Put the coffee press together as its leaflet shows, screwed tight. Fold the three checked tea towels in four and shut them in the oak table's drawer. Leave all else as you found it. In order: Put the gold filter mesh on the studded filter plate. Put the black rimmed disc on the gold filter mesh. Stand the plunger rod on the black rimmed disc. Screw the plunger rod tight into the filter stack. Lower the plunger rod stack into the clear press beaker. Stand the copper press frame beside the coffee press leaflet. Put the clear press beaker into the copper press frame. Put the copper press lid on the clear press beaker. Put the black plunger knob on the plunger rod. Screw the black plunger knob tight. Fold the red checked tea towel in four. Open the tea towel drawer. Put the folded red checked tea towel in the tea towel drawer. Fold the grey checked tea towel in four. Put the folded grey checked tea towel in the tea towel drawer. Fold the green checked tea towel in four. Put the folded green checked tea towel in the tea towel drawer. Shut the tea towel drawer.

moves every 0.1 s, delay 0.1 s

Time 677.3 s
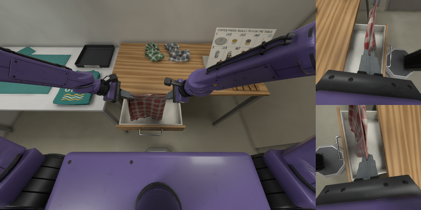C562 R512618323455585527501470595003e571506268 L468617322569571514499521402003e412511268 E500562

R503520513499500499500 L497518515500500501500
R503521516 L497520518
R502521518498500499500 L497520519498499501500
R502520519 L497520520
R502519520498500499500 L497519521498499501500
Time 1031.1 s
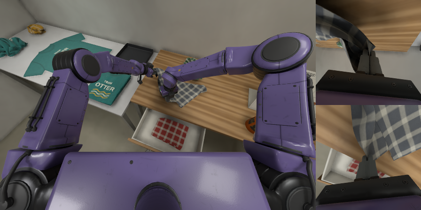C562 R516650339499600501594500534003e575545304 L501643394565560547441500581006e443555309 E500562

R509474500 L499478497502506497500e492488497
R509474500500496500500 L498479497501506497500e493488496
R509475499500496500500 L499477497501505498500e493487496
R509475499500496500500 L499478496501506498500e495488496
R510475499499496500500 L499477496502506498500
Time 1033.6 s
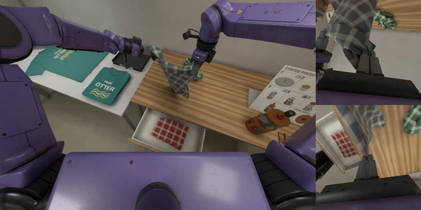C562 R545595344500600500556500583003e598525280 L497591375587541527462520590006e429524292 E500562

R515479507500487499500 L500478484495501495500
R515479508501486498500 L501478483493500494500
R515479509502485498500 L502478482490499493500
R516479509502484497500 L504478480489498492500
R516478510502483498500 L505478478489498492500e493487482
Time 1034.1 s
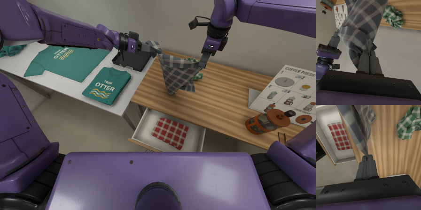C562 R551586347501600501538499593003e599524278 L497581368590536524465531588006e428518286 E500562

R516478510502483498500 L506478475489498493500e493486481
R516478511502483498500 L507478474489498493500
R516479510503484497500 L509478473489498493500
R516479510502484497500 L511479472489498492500
R516480510502484497500 L513479472489498492500
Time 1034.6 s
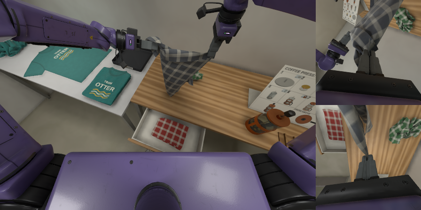C562 R558576352503600505513495599003e598522276 L500572358593530522465548580006e426512278 E500562

R515481511502483498500 L514480471489498492500
R514482510503483498500 L516481471489498493500
R512482510503483498500 L517482471488498493500
R511483509502484497500 L519483472488498493500
R510484508502484497500 L521484473488498492500
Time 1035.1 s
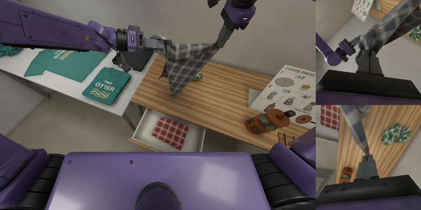C562 R565567356505599509488491599003e597521275 L506563346595523522469565570006e426506268 E500562

R507485507502482497500 L523485474487497492500e498495485
R506486507502480496500 L524486475485497491500e488499490
R504487507502478495500 L527486474483496490500e480503495
R503488507502478494500 L529487472481496489500e477506501
R501489508502477494500 L531488471480496489500e478507504
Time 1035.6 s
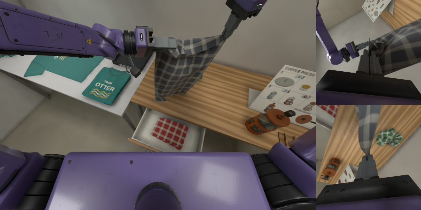C562 R568560359507599514461490591003e595519275 L516555334596515522475581553006e424504262 E500562

R501489508502478494500 L532489470480496489500e481508508
R500491508502478495500 L533490470481496489500e486508510
R499491508502480495500 L533491470482496490500e493506510
R498493507501481495500 L532492472484496491500e500504510
R498494506501483495500 L530493473485497491500e506502508
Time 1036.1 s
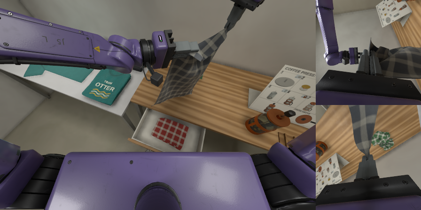C562 R568555363509598519432492573003e593518275 L530550322597507525487596526006e417507264 E500562

R498495505501484496500 L527494476486497492500e510500506
R497496504501486497500 L524496479488497493500e512499504
R498496504501489498500 L520497482490498495500e511499505
R498498503501491498500 L517498485492498496500e509500506
R498498502501494498500 L512498490494499497500e505501506
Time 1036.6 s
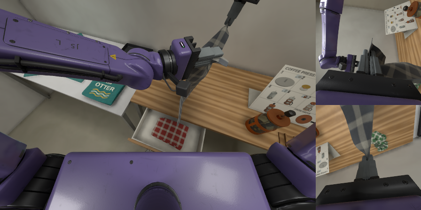C562 R567553365510597523417495556003e592518276 L542547312596502529497600506006e421507267 E500562

R498500501501496499500 L507500494496499497500e503502506
L503500497e501502504
R500500500500499500500
R500500500
hold
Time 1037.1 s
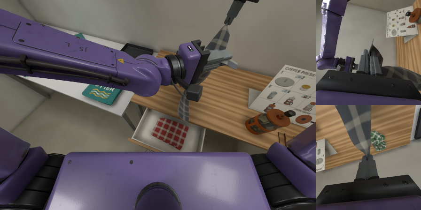C562 R567552366510596524414496550003e592518276 L545547309595500530500600500006e422508269 E500562

hold
hold
hold
hold
hold
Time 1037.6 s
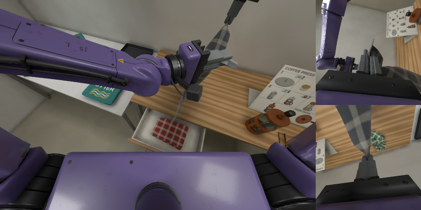C562 R567552366510597524414496550003e592518276 L545547309595500530500600500006e422508269 E500562

hold
hold
hold
hold
hold
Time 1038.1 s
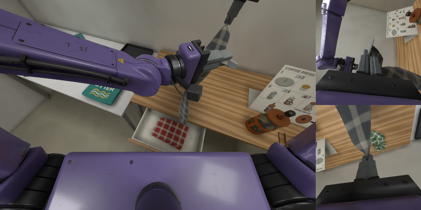C562 R567552366510597524414496550003e592518276 L545547309595500530500600500006e422508269 E500562

hold
hold
hold
hold
hold
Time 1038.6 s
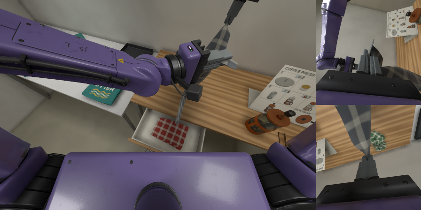C562 R567552366510597524414496550003e592518276 L545547309595500530500600500006e422508269 E500562

hold
hold
hold
hold
hold
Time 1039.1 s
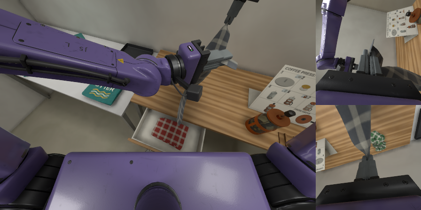C562 R567552366510597524414496550003e592518276 L545547309595500530500600500006e422508269 E500562

hold
hold
hold
hold
hold
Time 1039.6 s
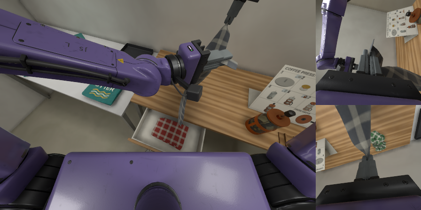C562 R567552366510597524414496550003e592518276 L545547309595500530500600500006e422508269 E500562

hold
hold
hold
hold
hold
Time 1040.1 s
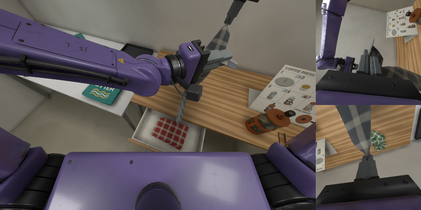C562 R567552366510597524414496550003e592518276 L545547309595500530500600500006e422508269 E500562

hold
hold
hold
hold
hold
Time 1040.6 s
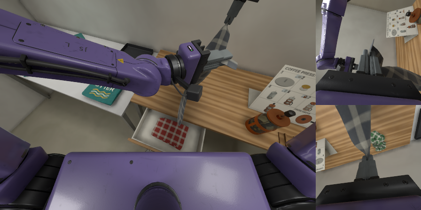C562 R567552366510597524414496550003e592518276 L545547309595500530500600500006e422508269 E500562

hold
hold
hold
hold
hold
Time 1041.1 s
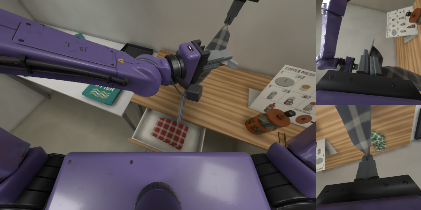C562 R567552366510597524414496550003e592518276 L545547309595500530500600500006e422508269 E500562

hold
hold
hold
hold
hold
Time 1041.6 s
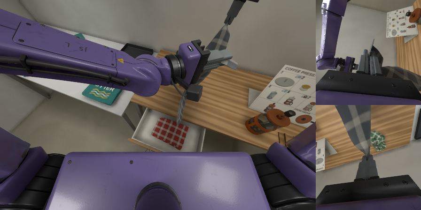C562 R567552366510597524414496550003e592518276 L545547309595500530500600500006e422508269 E500562

hold
hold
hold
hold
hold
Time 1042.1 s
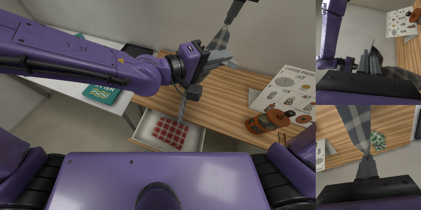C562 R567552366510597524414496550003e592518276 L545547309595500530500600500006e422508269 E500562

hold
hold
hold
hold
hold
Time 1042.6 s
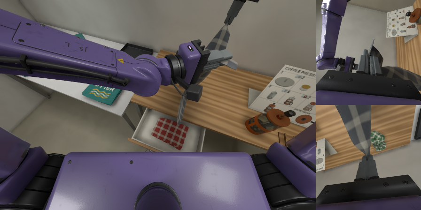C562 R567552366510597524414496550003e592518276 L545547309595500530500600500006e422508269 E500562

hold
hold
hold
hold
hold
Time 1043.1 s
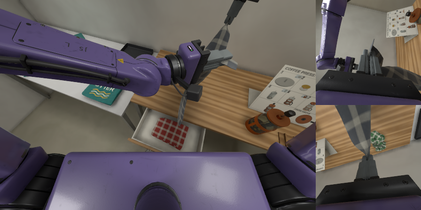C562 R567552366510597524414496550003e592518276 L545547309595500530500600500006e422508269 E500562

hold
hold
hold
hold
hold
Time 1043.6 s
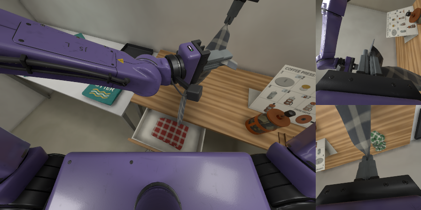C562 R567552366510597524414496550003e592518276 L545547309595500530500600500006e422508269 E500562

hold
hold
hold
hold
hold
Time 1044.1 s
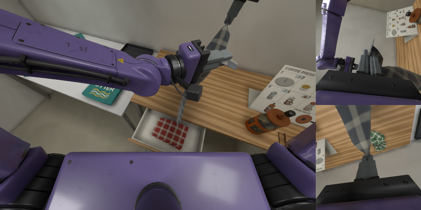C562 R567552366510597524414496550003e592518276 L545547309595500530500600500006e422508269 E500562

hold
hold
hold
hold
R500502502 L501503500
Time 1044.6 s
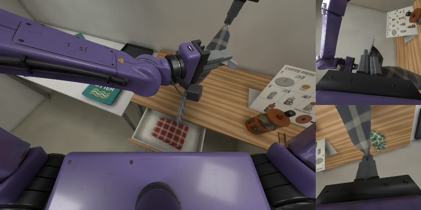C562 R567552366510597524414496550003e592518276 L545547309595500530500600500006e422508269 E500562

R501504504500499500500 L503505501e501504508
R501507508 L505510503e502507515
R502510511499498500500 L508513505e506508518
R502512515 L509517506
R503513516499498500500 L510518506
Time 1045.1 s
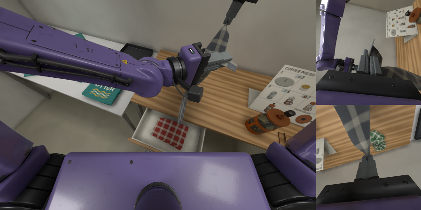C562 R567554368510597524413496549003e591519278 L547549309595500530500600500006e423509273 E500562

R503513516 L510519505500500501500
R503512514499498500500 L509516504
R502509511 L507513503
R501506507 L505509502
R500504504 L502506501
